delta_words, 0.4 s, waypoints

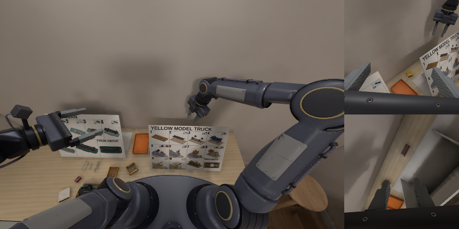R 113 530 408, -19 98 4, 51 13 -85, 41. L -296 352 251, 56 44 70, 73 13 -67, 110. Base. Camera 1583, 0 78 63, 100 0 0

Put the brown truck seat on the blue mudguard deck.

R left 6 down 29 away 1 tipnear 7 cw 25 tipleft 5 L right 0 B500500500
